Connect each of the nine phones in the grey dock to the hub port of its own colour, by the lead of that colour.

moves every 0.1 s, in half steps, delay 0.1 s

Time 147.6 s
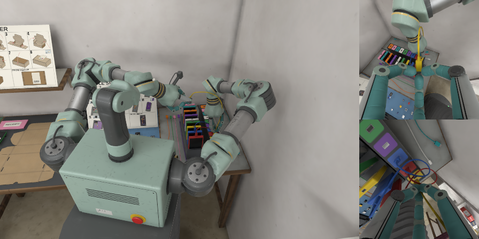C540 R548700466516597484550478416000t500495649i506504649m492505649e572617418 L509646447567563540571461442009t500514633i513492634m492495630e411618459

hold
R498496498
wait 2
R498506500502498498500
R498516500501498496500
R496522499
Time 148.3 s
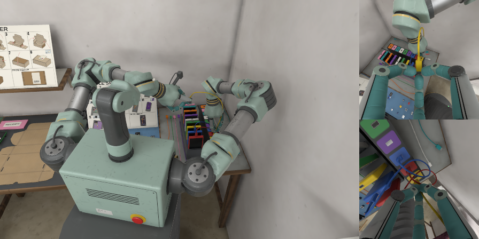C540 R548701466517598486556479420000t500495649i506504649m492505649e573617418 L509646447567563540571461442009t500514633i513492634m492495630e411618459

R495522495
R495518495
R497516494
R498514496
R498514496t500513493i484490490m515491491
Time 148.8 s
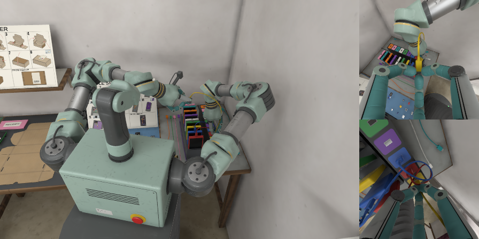C540 R548705466519597486556478420000t500495649i506504649m492505649e572619419 L509646447567563540571461442009t500514633i513492634m492495630e411618459

Rt500514492i483489489m516491490
hold
hold
R500508498
hold
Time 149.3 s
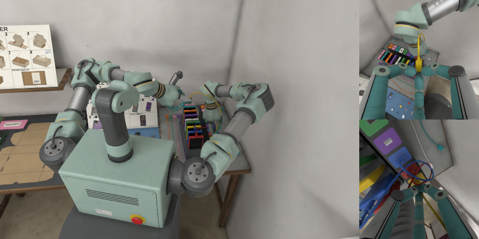C540 R548706466519597487556478420000t500496648i506504649m492505649e572620420 L509646447567563540571461442009t500514633i513492634m492495630e411619459

Rt500514493
hold
R501514496
R501518496
R501522496
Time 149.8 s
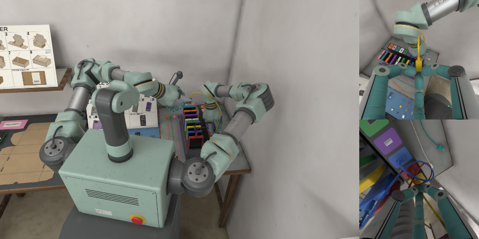C540 R548706466519597487556478420000t500496649i506505649m492505649e572620420 L509646447567563540571461442009t500514633i513492634m492495630e411619459

R501524496
R502524498500500500500
hold
hold
hold
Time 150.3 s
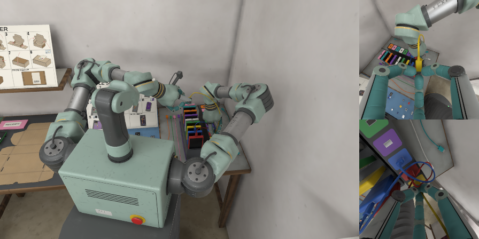C540 R548707466519597487556478420000t500497648i507505649m492506649e572621420 L509646447567563540571461442009t500514633i513492634m492495630e411619459

R499512494
R500506496t500512493i483489489
R498502496t500506495i489492492m511493493
R498498498t500495497i500499496m501498496
R498496498t500487499i508503498m494503498
Rt500486499i509504498m493504499
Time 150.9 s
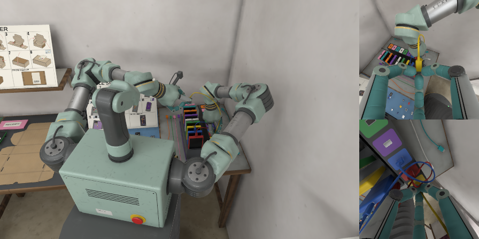C540 R548707466519597487556478420001t500494646i508505647m491505647e572620420 L509646447567563540572461442009t500514633i513492634m492495630e411619459

Ri509505499m492504500
R496490499i504503500m496502500
R498480498
R498464502t500495501i503502501m497502501
R500440516
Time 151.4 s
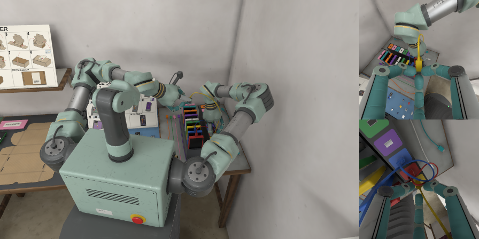C540 R548706467519597487556478420021t500481646i516510646m484509646e572620420 L509646447567563540571461442009t500514633i513492634m492495630e411618459

R502418530500498500500t500499500i501500500m499501500
R497396539500494502500
R491382537501486508500t500502500
R474368517502472518500 L496496497
R459358493503458528500 L493492495502500498500
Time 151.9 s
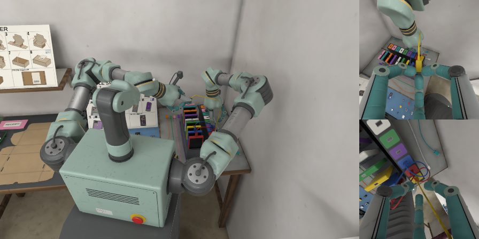C540 R547689473518598488560480422025t500480646i517510646m483510646e568612420 L509646447567563540572461442009t500514633i513492634m492495630e411618459

R444350469503444538500 L491488493503500496500t500496497i494503496m501501500
R436348454503436542500 L489484491503500494500t500497499m502501499
R431346448502432546500 L487482492505500491500t500502502i501497503m497498503
R429344446502430546500 L485480492505500491500t500501501i500499501m500500501
R427348449502430546500 L485478492505500491500t500502502i502499503m498499503
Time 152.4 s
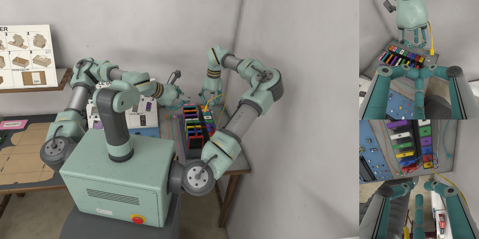C540 R536661467496600492587500450024t500480647i517510646m483510646e572600410 L508644446569560541570460441003t500510631i508495631m492495631e409618459

R427348449502430546500 L485478494505500491500i501499501
R427350449502430548500 L485480494
R429348448502430548500 L487482494503500494500
R429352448502432546500
R445388461501448536500
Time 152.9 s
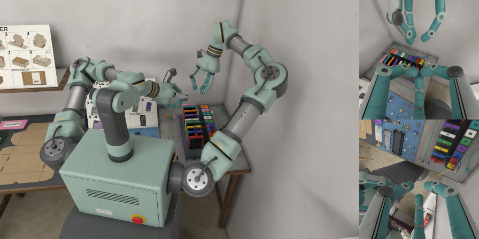C540 R522632457470594486595529494024t500480647i517510646m483510646e571592404 L506640445571556543568458440006t500511633i509494633m491495633e406617458

R465432474501468522500
hold
L498498498
hold
hold
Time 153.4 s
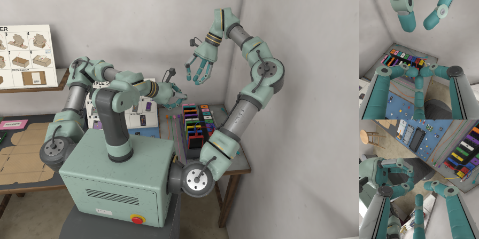C540 R517621454462590480590541511024t500480647i517510646m483510646e567589404 L505640445572555543568458440006t500511633i509494633m491495633e406617458

hold
hold
hold
hold
hold
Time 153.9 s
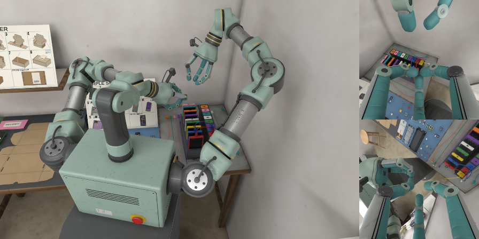C540 R517621453462590480590541511024t500480647i517510646m483510646e568589404 L505640445572555543568458440006t500511633i509494633m491495633e406617458

hold
hold
hold
hold
hold
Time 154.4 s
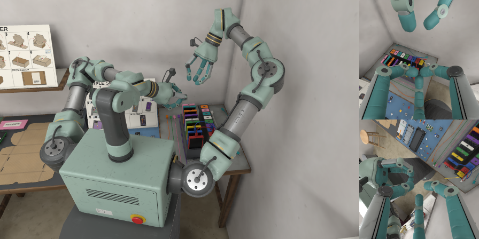C540 R517621453462590480590541511024t500480647i517510646m483510646e568589404 L505640445572555543568458440006t500511633i509494633m491495633e406617458

hold
hold
hold
hold
hold
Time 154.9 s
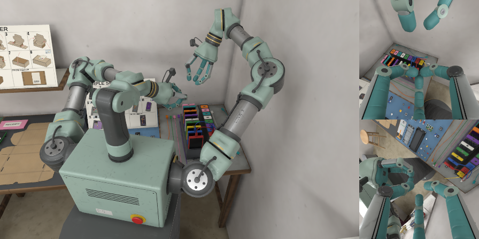C540 R517621453462590480590541511024t500480647i517510646m483510646e568589404 L505640445572555543568458440006t500511633i509494633m491495633e406617458

hold
hold
hold
hold
hold
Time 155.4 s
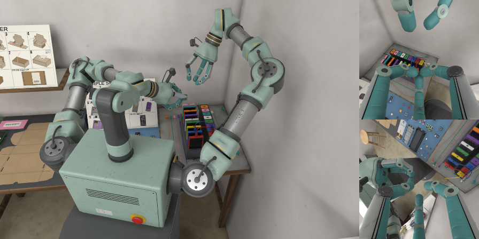C540 R517621453462590480590541511024t500480647i517510646m483510646e568589404 L505640445572555543568458440006t500511633i509494633m491495633e406617458

hold
R497498494498508498500t500497500i503502500m497502500 L489502495496494502500t500503500i503498500m497498500
R497498492496516497500t500490500i509505500m491505500 L477510491489486505500t500508500i507496500m493496500
R497500488489534493500 L456524483477474511500
R496502484485550490500 L436536476466462516500
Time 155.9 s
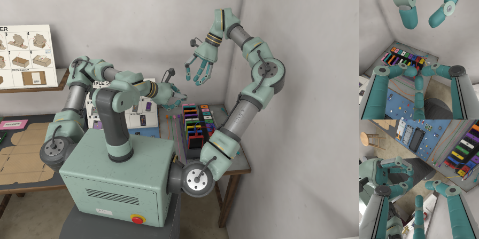C540 R517621453461590480591540507035t500474647i522513646m478513646e568589404 L504641445569557544571457444015t500516633i513492632m487492633e406617458

R498504480480564488500 L420546470458452521500
R497506478478572487500 L411552469453446524500
R497504476476574487500 L405554470451444524500
R497504478476576487500 L405556470449442525500
R495504478476576485500e509490479 L403556470449442527500
